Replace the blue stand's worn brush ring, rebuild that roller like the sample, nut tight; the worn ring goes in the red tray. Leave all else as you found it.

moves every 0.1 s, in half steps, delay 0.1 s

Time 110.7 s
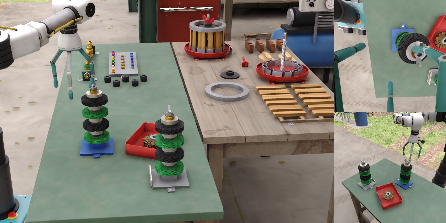C524 R422679693500600500590500457128t500427700i554534700m437537700e382618615

R533448484i508503499
R514448492i505505499
Ri502506499
hold
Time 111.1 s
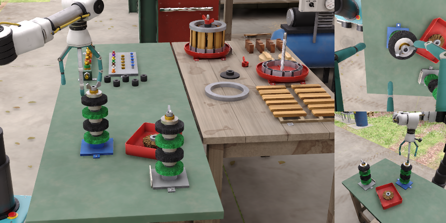C524 R429674690500600500593500464134t500427700i566533700m437537700e383615616

R498492501i498501500
hold
Ri498500501
R498496504500498500500t500502500i496499501m501499500
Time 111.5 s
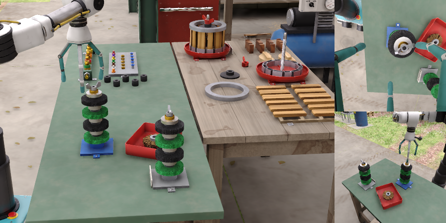C524 R429672690500600500593500464135t500427700i565537699m437537700e383614616

R502494510500494500500t500508499i492496500m506497499
R508492519500486500500t500511500i490495500m509495500
R514492527500482500500t500512500i490494500m510494500
R516494530500480500500t500513500i490494500m510494500
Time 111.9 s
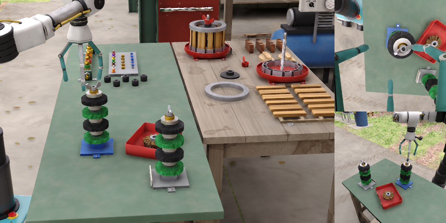C524 R430671691500600500595500468116t500437699i555532700m444533700e384614616

R518498529500480500500t500512500i490494500m510494500
R518498529500478500500t500512500i490494500m510494500
R518502529500478500500t500512500i490494500m510494500
R517506527499480498500t500512500i490494500m510494500
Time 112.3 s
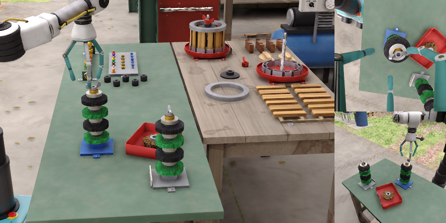C524 R433671695500600500598500478085t500453699i543525700m457525700e388614620

R511520522499484498500t500512500i490494500m510494500
R505534514t500512500i489494500m510494500
R500540507t500512500i489494500m511494500
R498536504t500505500i490494500m511494500
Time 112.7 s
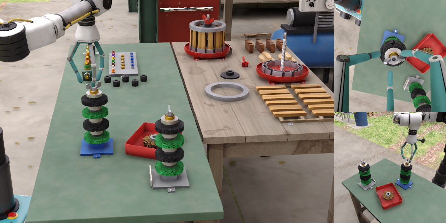C524 R435674698500600500599500486053t500470700i529517700m470517700e390615623

R500524503t500504500i495497500m505497500
Rt500501500
Rt500507499i494496498m506497498
Rt500501500i499499500m502499500
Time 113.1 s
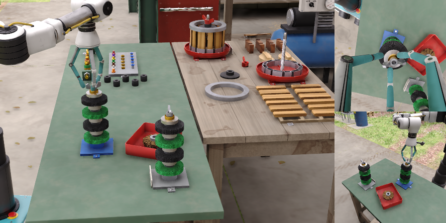C524 R435678698500600500599500487039t500475699i522513700m477513700e390617623

R497498502
hold
R498498504500508500500i501501500
R500498507500546500500
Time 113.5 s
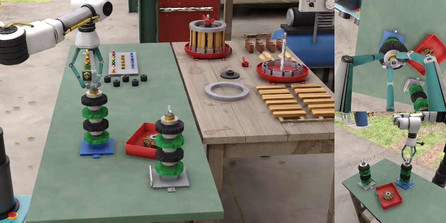C524 R435678698500600500599500486035t500476699i521512700m479512700e390617623

R501498512500592500500
R505496514500630500500
R506496515500650500500
R509498513500658500500
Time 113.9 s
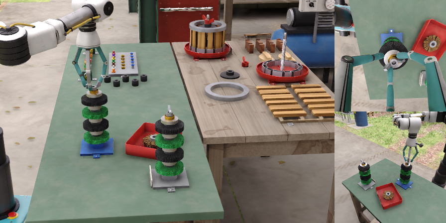C524 R435678699500600500583500445036t500476699i521512699m479512700e391618624

R512498511500656500500
R512498506499642498500i499501500
R509498506499622498500
R508498504499608498500m500498499
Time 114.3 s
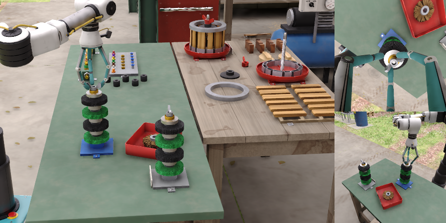C524 R437678700500600500520500402036t500476699i522511699m479514700e392619626

R507498503500594500500i499502500
R504498502500568500500m500497499
R501496502500540500500
Rm501497500
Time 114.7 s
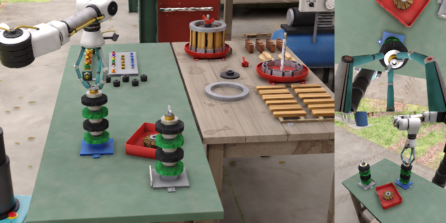C524 R439679700500600500474500403037t500476699i521512699m479513699e393620626

hold
Rm501497500
hold
R500498503500504500500m501497500
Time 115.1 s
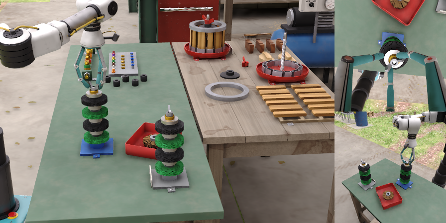C524 R439678700500600500470500405036t500476699i522512700m479513700e393620626

R501498502500522500500
R503498500500544500500i498502500m501496499
R503498500499562498500m501496499
R504498499499568498500
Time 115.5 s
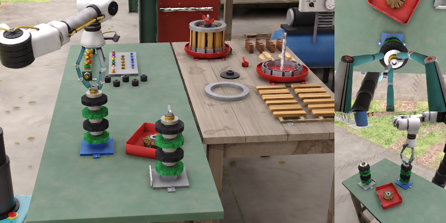C524 R439678700500600500458500409036t500476699i521512700m478513700e393621627

R503498500499554498500
hold
hold
hold
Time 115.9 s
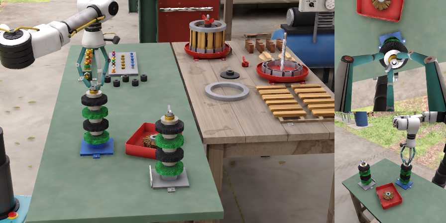C524 R440678700500600500436500423037t500476699i521512700m478513700e393621627

hold
Rm502495499
R498498504500508500500
R500498500500546500500
R502498496500588500500
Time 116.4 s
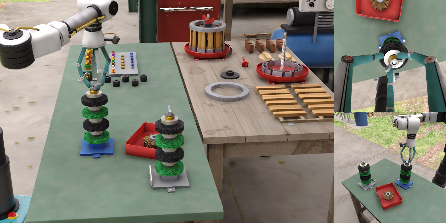C524 R440678700500600500434500425037t500476699i521512700m478513700e393621627

R504496492500624500500m502495499
R503496490500644500500
R501496487500652500500e488506489
R498498487499652498500i496503499e486504488
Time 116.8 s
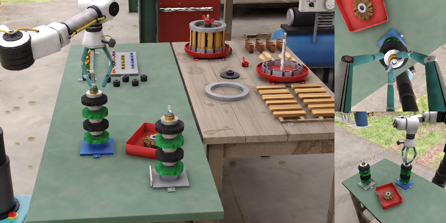C524 R441678698500600500406500467037t500476699i523511700m479514700e392622626

R496498488499638498500m502493499
R494498492499620498500i495507500m503491499
R494496495500606500500
R493498497500596500500i495510500m503488498
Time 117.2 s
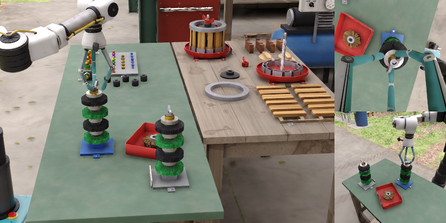C524 R440678696500600500408500538037t500476699i523506699m478517700e391623625

R494498499500570500500i495511500m503487498
Rm503486498
Ri495513500m503485497
Ri495515500m504483497
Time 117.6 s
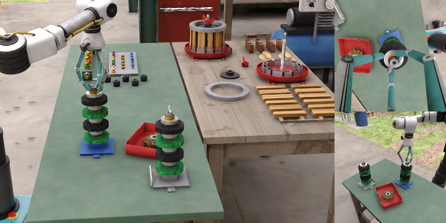C524 R440678695500600500430500571038t500476699i523504699m478518700e390624624

Rm504482497
Ri495517501m504481497
R501496504499500498500t500497500i497520501m502482497
R502496506499478498500t500491500i503524500m496484497
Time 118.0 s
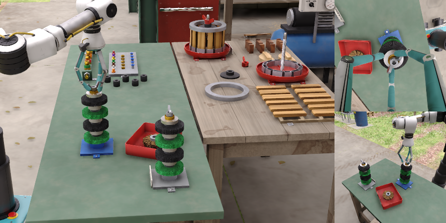C524 R440678695500600501432500573038t500476699i523504699m478517700e390624624

R503496508499454498500t500486500i510529500m489487497
R504496512499432498500t500484500i516532499m483493498
R502494513498426501500t500484500i522533498m478500499
R496486512498440501500t500484500i526532497m481513500e504484499
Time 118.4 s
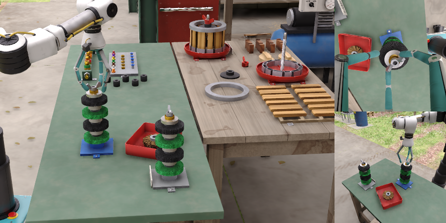C524 R441678695501600500420500560060t500461700i530519699m466508698e390624625

R499470506t500483500i517501500m486520501e504468495
R500446503t500483500i511491502m489519501e503454493
R498420501t500484500i509490502m489515501e504430492
R497400502t500484500i511499502m487511501e504422495
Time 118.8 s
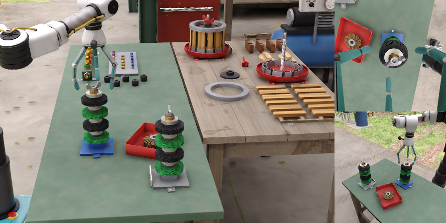C524 R441675696500600500408500538115t500438700i556540698m446528699e391620625

R497390502t500486500i511503501m488508500e504412495
R497394502
R497406502
R498428504
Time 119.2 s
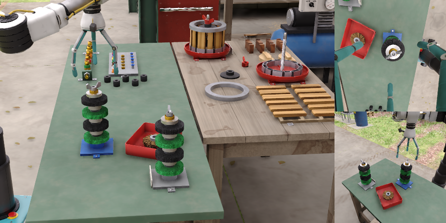C524 R441660696500600500407500537148t500420700i569540700m431540700e393608625

R500450503
hold
R498486501
Re485458489
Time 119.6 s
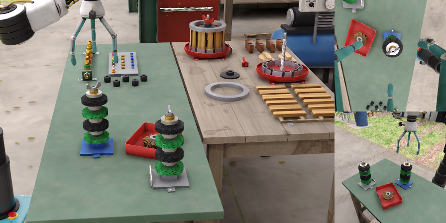C524 R441651696500600500407500537149t500419700i570540700m430540699e393603626

hold
hold
hold
hold
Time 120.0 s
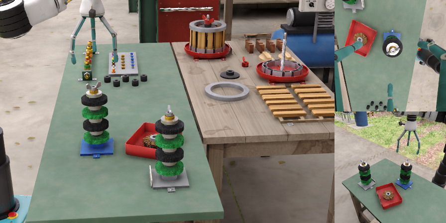C524 R440651696500600500407500537149t500419700i570540700m430540699e392598625

hold
hold
hold
hold
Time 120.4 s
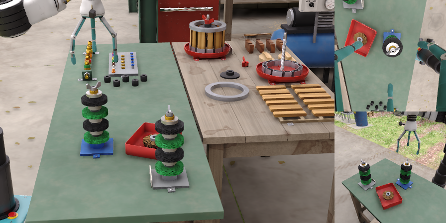C524 R441651696500600500407500537149t500419700i570540700m430540699e392597625

hold
hold
hold
hold
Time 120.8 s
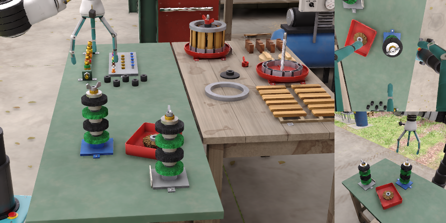C524 R441651696500600500407500537149t500419700i570540700m430540699e392597625

hold
hold
hold
hold
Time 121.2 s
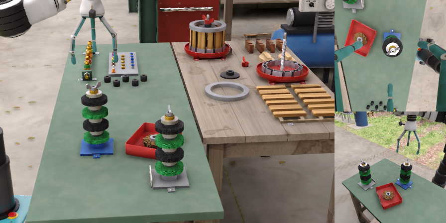C524 R441651696500600500407500537149t500419700i570540700m430540699e392597625

done
